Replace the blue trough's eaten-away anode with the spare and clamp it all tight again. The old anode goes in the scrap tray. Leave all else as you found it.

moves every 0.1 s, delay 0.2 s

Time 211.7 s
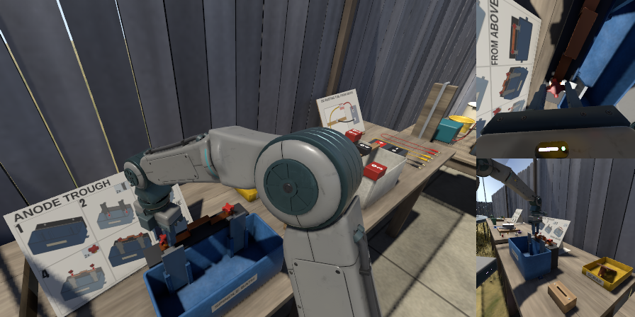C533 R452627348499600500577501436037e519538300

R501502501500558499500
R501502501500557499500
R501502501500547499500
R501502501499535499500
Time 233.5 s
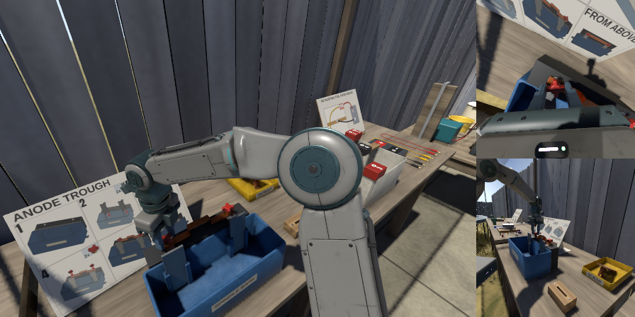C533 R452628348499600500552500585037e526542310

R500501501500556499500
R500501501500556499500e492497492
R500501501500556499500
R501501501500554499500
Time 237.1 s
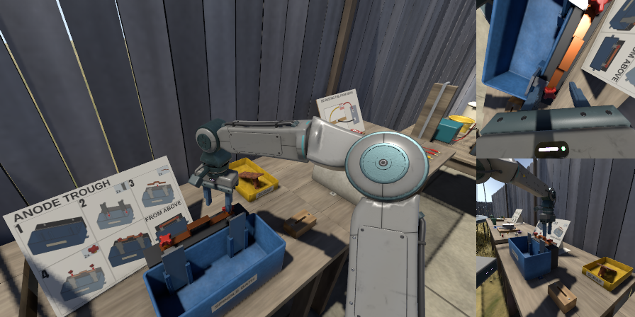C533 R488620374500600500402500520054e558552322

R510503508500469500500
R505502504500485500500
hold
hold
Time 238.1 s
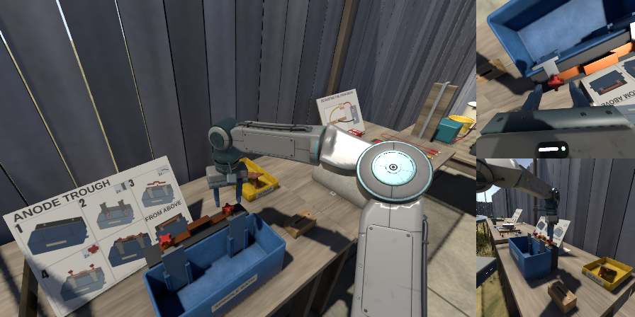C533 R493621377500600500403500474054e564557325

R500513499
R499508500
R499505500
hold
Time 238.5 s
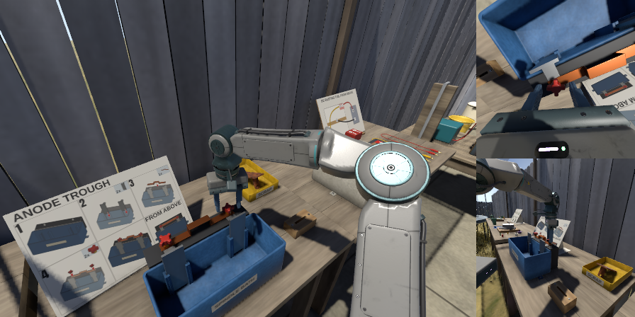C533 R493627377500600500403500474054e564559327

hold
hold
R501500500500500500460
R500500500500500500460
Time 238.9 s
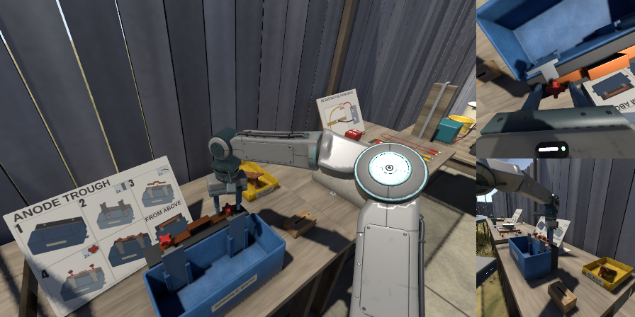C533 R493628377500600500403500474054e564559327

R500500500500500500460
R500499500500500500490
R500500500500512500490
R500500500500533500490e494491494
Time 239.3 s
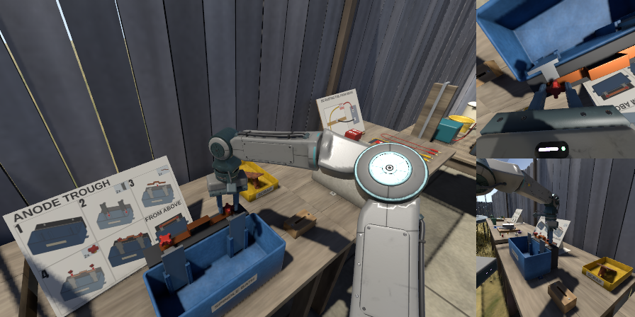C533 R493628377500600500403500474037e564559327

R500500500500550500500
R500500500500556500500
R500500500500556500500
R500500500500556500500
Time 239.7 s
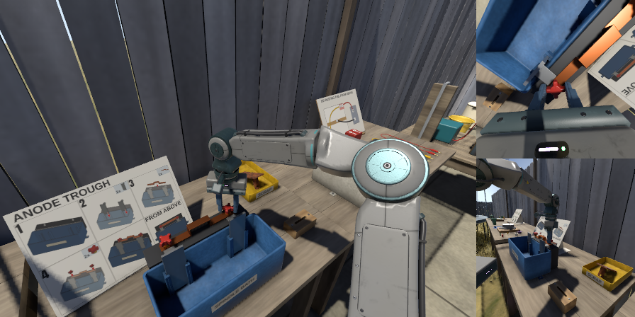C533 R493628377500600500405500532037e560554323

R500500500500556499500e485487488
R500500500500557499500
R500500500500557499500
R501500500500556499500
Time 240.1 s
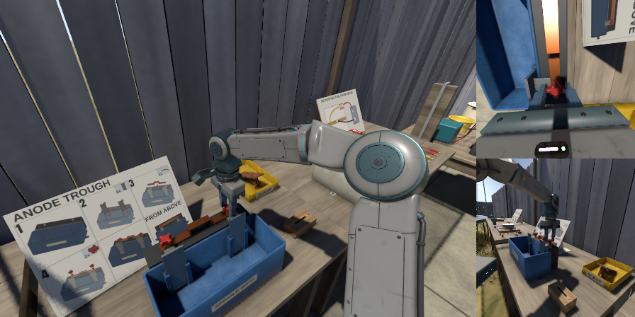C533 R493628377499600500457500590037e554548318

R501500500500556499500
R501500500500556499500e486493492
R501501499499557499500
R501501499499557499500
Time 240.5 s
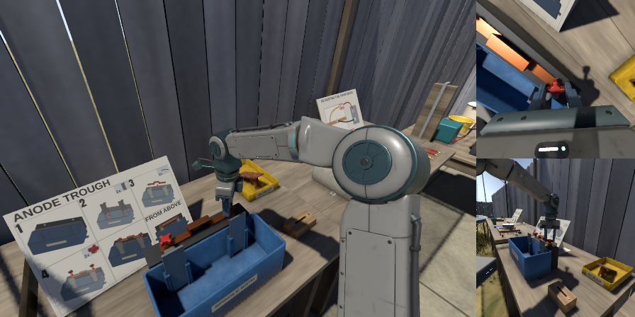C533 R493628377499600500534500594037e548543313

R500501499499556499500
R500501499499556499500
R500501499499556499500
R500501499499557499500
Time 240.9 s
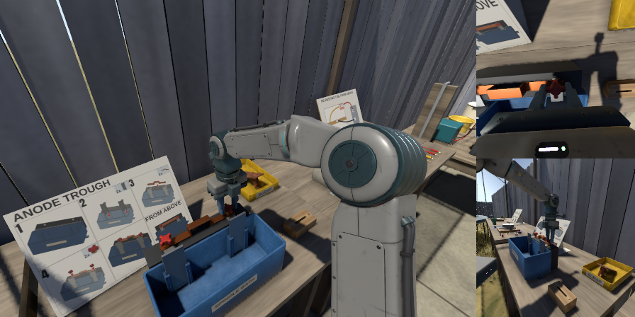C533 R493628377499600501591500541037e542541309

R500501499499557499500e490498496
R500501499499556499500
R500501499499550499500
R500501499499541499500
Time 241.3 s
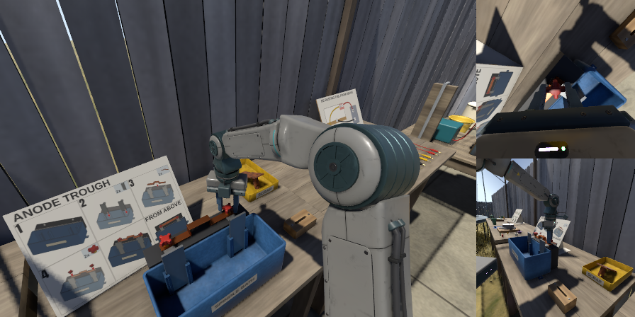C533 R493628377500600501593501463037e537539307

R500501499499527499513
R500501499499513499500
hold
R501500501500500500500
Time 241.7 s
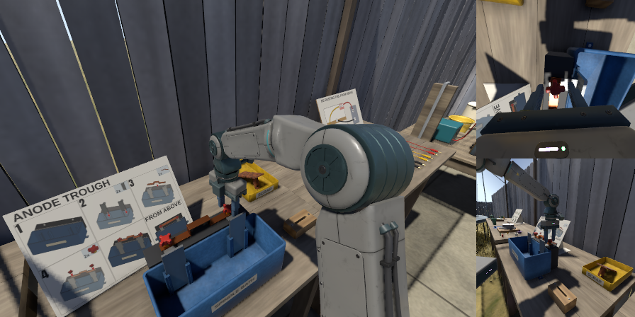C533 R493628377500600500570500429050e534539306

R501499501500488500500
R500499500500468500500
R500500500500452500500
R500500500500447501500e513503507
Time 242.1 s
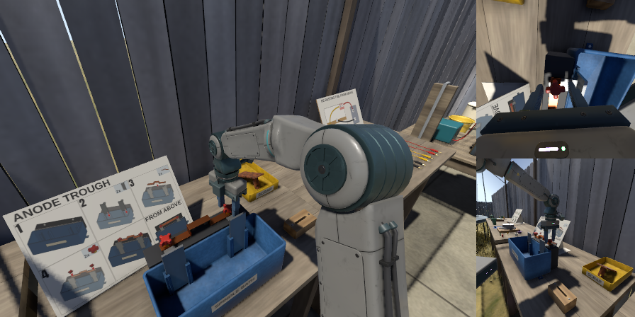C533 R493628377500600500582500443050e535539306

R500500500499446501500
R501500500500446500500
R500500500500446500500
R500499499500447500500
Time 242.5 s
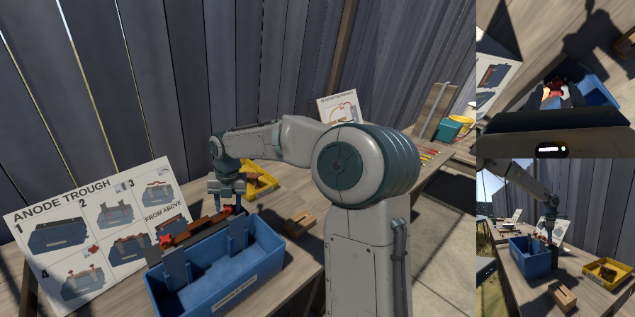C533 R493628377500600500599500515050e540540309

R500500500500447501500
R500500500500446501500e515507509
R500500500500446500500
R501500500500447500500
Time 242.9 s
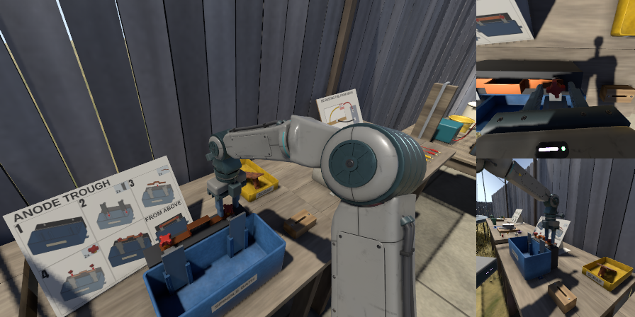C533 R493628377500600500561500579050e545542312

R500500500500447500500
R500500500500446500500
R500500500500446500500e516511512
R500500500500446500500
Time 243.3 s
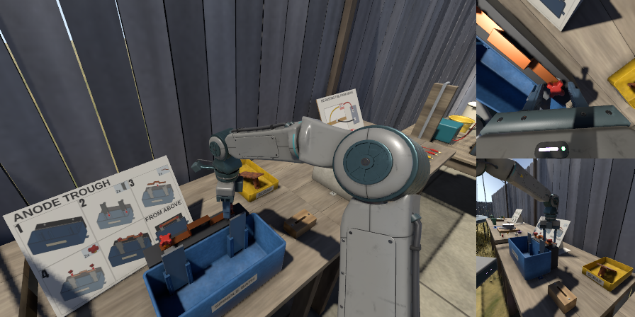C533 R493628377500600500490500600050e550545315

R500500501500455500500
R500500500500470500500
R500500499500484500500
hold
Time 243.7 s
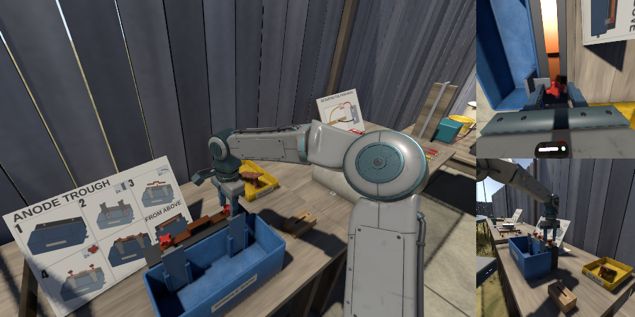C533 R493628377500600500434500575050e556549319

R500500500
R500500500500500500500
R500500500500500500460
R500499500500500500460
R500499500500500500462
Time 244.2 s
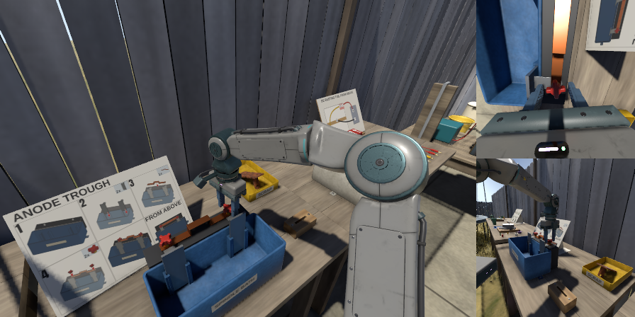C533 R493628377500600500430500571050e556549319

hold
R500500500500512500500
R500500500500534500500
R500500500500551500500e487490491
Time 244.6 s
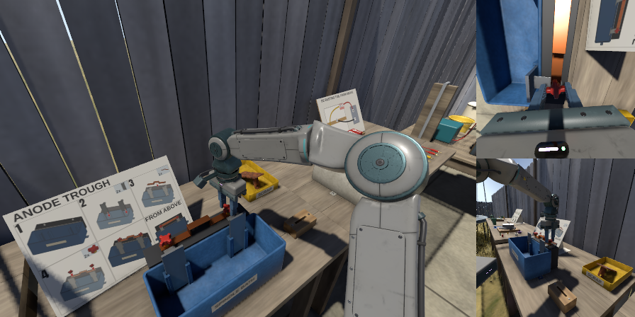C533 R493628377500600500430500572037e556549319

R500500500500557500500
R500500500500557500500
R500500500500557500500
R500500500500558500500
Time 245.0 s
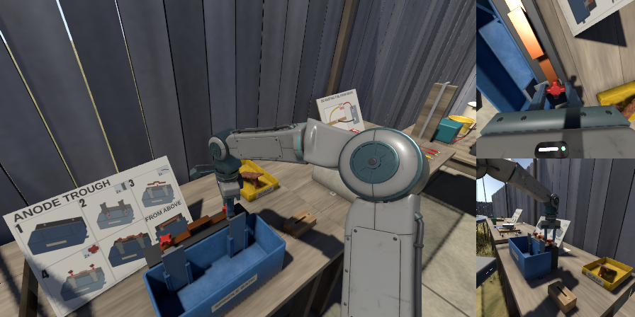C533 R493628377500600500493500600037e550545315

R500500499500558499500
R500500499500558499500e488495493
R500500499500557499500
R500500499500557499500
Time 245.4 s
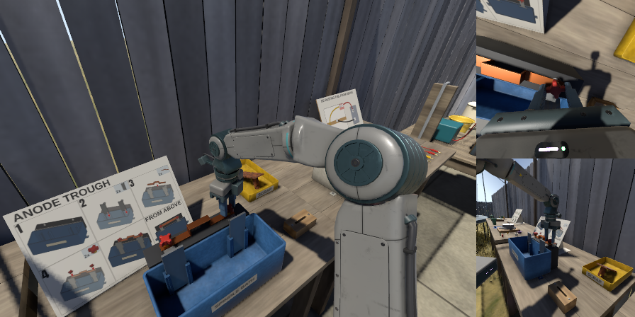C533 R493628377500600500568500574037e544542311

R500500499500557499500
R500500499499558499500
R501500499499558499500
R501500499499558499500
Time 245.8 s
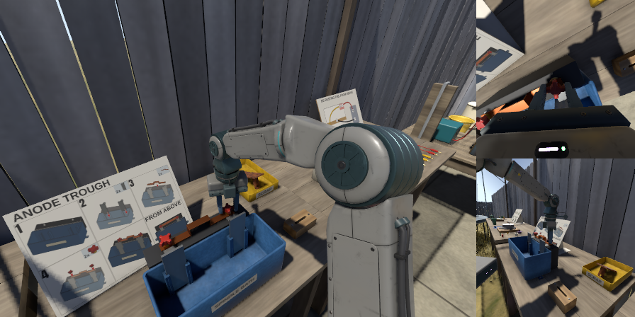C533 R493628377499600500600501502037e539540308

R500501499499557499500
R500501499499551499500
R500500499499541499500
R500500499499527499500
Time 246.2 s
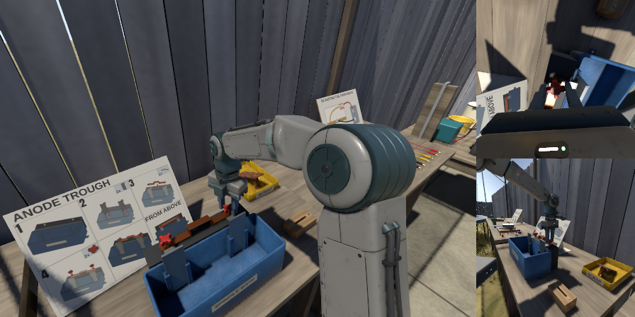C533 R493628377499600501570501429037e534538305

R500500499499513499500
hold
hold
R500500499499516499500e500501503
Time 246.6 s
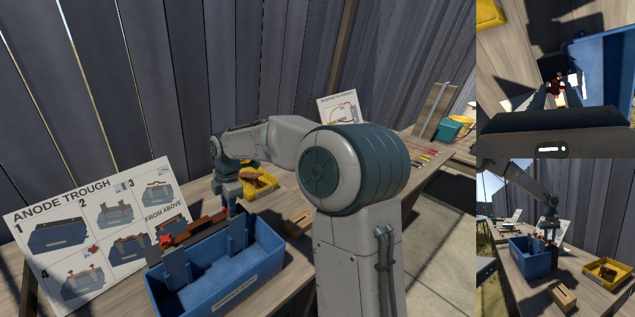C533 R493628377499600501544501410037e532538304

R500501499499531499500
R500501499499539499500
R500501499499537499500
R500501499499525499500
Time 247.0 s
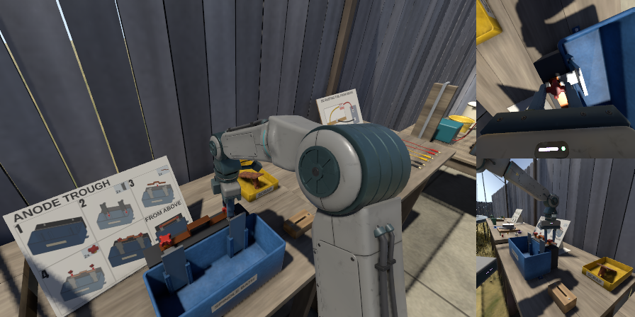C533 R493628377499600501519501402037e532538304

hold
R500501499499504500500
hold
R500501499499502500519
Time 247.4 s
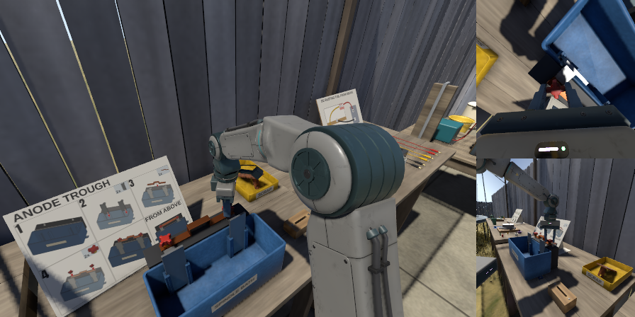C533 R493628377500600501492501400037e530538304

hold
hold
hold
R501497501
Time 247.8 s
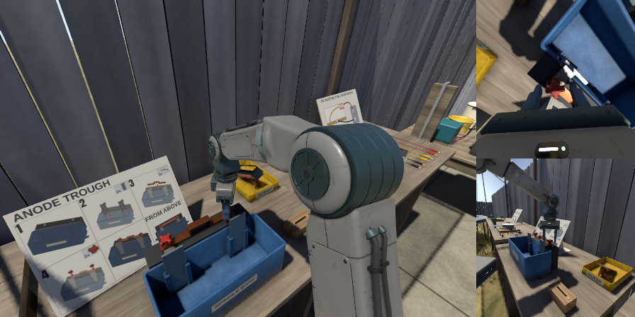C533 R493629377500600500490500400056e530538304

R501487501
R501476500
R503464495
R506458490500500500540
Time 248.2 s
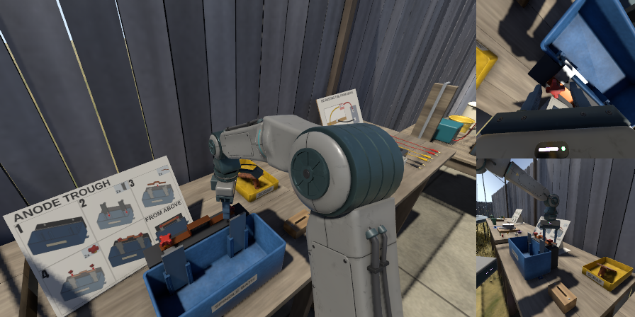C533 R493625377500600500490500401056e531537302

R511454485500500500540
R514457481500500500540
R513465482500500500518
R510476487
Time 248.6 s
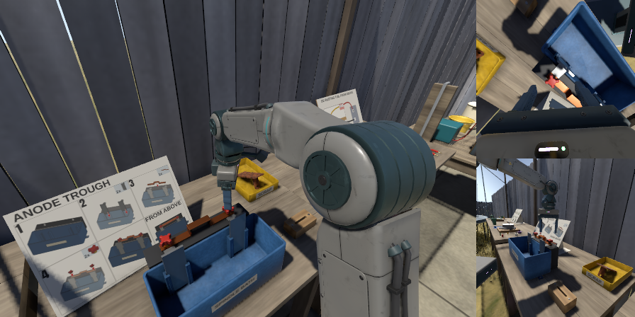C533 R496608372500600500490500401101e533533292

R505488494499500500500
hold
hold
R500500500
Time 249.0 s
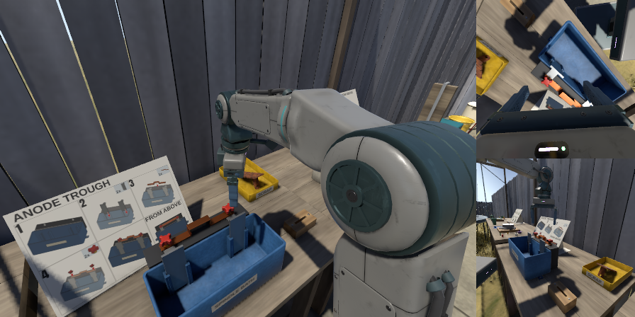C533 R499600368500600500490500401110e534531288

hold
hold
hold
hold
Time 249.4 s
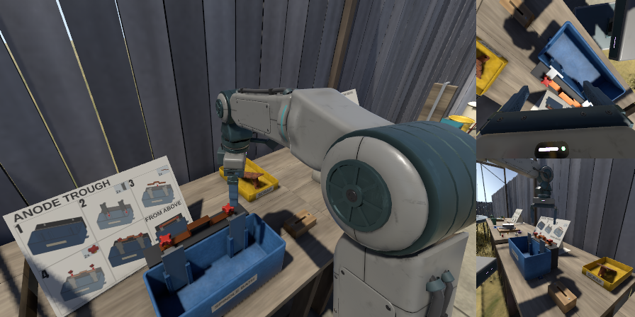C533 R499600368500600500490500401110e534531288

hold
hold
hold
hold
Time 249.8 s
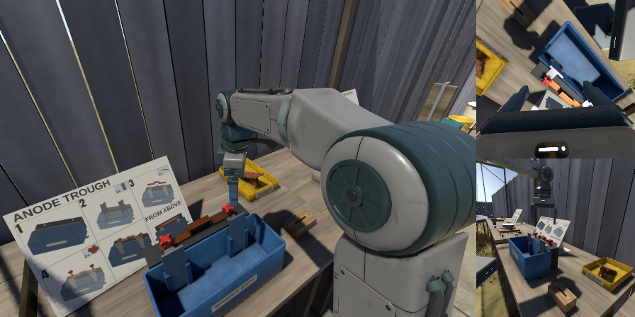C533 R499600368500600500490500401110e534531288

done
